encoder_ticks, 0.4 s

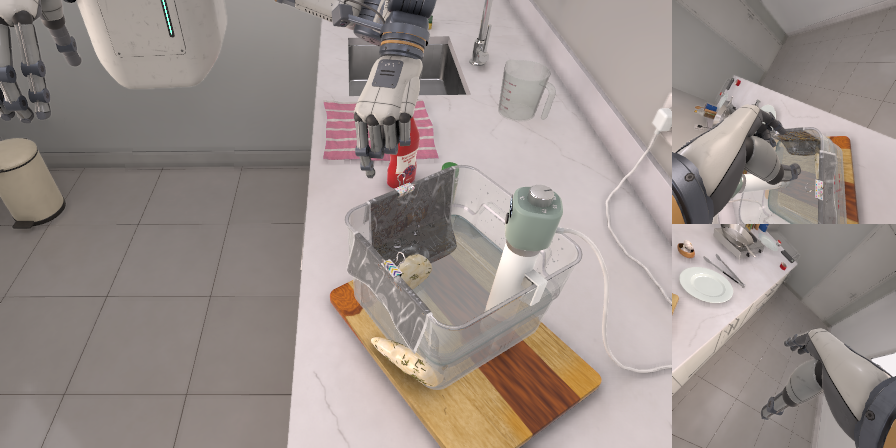R joints 113 9 -77 73 -107 96 -119, 512 23 481, 0 0 -100, 100 0 0, 96, tips 15 -12 123, 21 106 124, 4 106 125, -13 107 122, -28 104 102. L joints 21 66 8 96 80 -83 -29, 444 393 306, 9 9 -99, -85 52 -3, 35, tips 15 -12 124, 15 -80 125, 6 -43 74, -10 -40 66, -21 -39 59. Torso joints 721. Camera 1025 299 730, -72 3 -69, 7 100 -2
3330,2154,1173,2879,833,3139,697,96,15,-12,123,21,106,124,4,106,125,-13,107,122,-28,104,102,2287,2801,2136,3136,2960,1104,1723,35,15,-12,124,15,-80,125,6,-43,74,-10,-40,66,-21,-39,59,721

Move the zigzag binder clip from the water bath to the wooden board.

3330,2154,1174,2879,833,3139,697,96,15,-12,123,21,106,124,4,106,125,-13,107,122,-28,104,102,2585,2678,1903,2880,2927,1087,1436,36,15,-11,124,15,-82,125,6,-44,75,-10,-40,67,-21,-39,60,721
